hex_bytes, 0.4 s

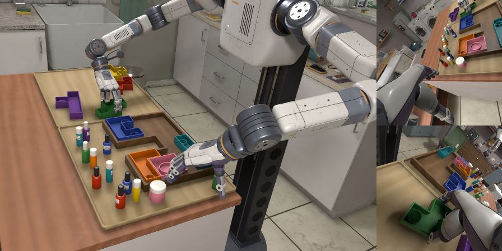R -234 673 1295, -1 100 0, 63 0 -78, 90, tips 15 -4 124, 24 101 125, 6 101 125, -10 40 64, -21 39 57. L 87 516 646, 0 100 0, 89 0 -47, 96, tips 15 12 123, 21 -106 124, 4 -106 125, -13 -107 122, -28 -104 102. Base. Camera 715, 6 49 87, 99 -12 0

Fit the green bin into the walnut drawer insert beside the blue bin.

83895A5BD8388158553928008008008007EA80C8047F28018027FE7CE8008017DA800800800800800800000800800800800800800800800800800800800800800800800800800
